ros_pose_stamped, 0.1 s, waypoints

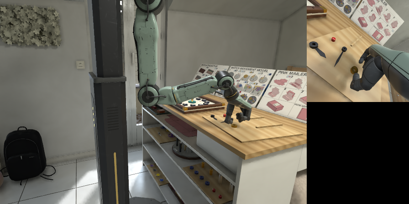R 494 -142 27, 0 0 -100, 100 -1 0, 26, tips 22 25 129, 22 87 130, 8 53 90, -14 48 80. Base. Camera -231 -804 371, 37 90 -25, 93 -38 0
pose: {position: {x: 0.4939, y: -0.1420, z: 0.0274}, orientation: {x: -0.710, y: -0.704, z: 0.000, w: 0.001}}
gripper: {position: 0.0256}
thumb: {thumb_x: 0.0218, thumb_y: 0.0253, thumb_z: 0.1288}
index: {index_x: 0.0224, index_y: 0.0874, index_z: 0.1301}
middle: {middle_x: 0.0079, middle_y: 0.0526, middle_z: 0.0897}
ring: {ring_x: -0.0135, ring_y: 0.0485, ring_z: 0.0796}
base: {forward: 0.0000, left: 0.0000, turn_left: 0.000}

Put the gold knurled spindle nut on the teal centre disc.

pose: {position: {x: 0.4927, y: -0.1406, z: 0.0169}, orientation: {x: -0.710, y: -0.704, z: 0.000, w: 0.002}}
gripper: {position: 0.0239}
thumb: {thumb_x: 0.0218, thumb_y: 0.0273, thumb_z: 0.1288}
index: {index_x: 0.0223, index_y: 0.0869, index_z: 0.1302}
middle: {middle_x: 0.0082, middle_y: 0.0527, middle_z: 0.0897}
ring: {ring_x: -0.0135, ring_y: 0.0482, ring_z: 0.0804}
base: {forward: 0.0001, left: 0.0000, turn_left: 0.001}
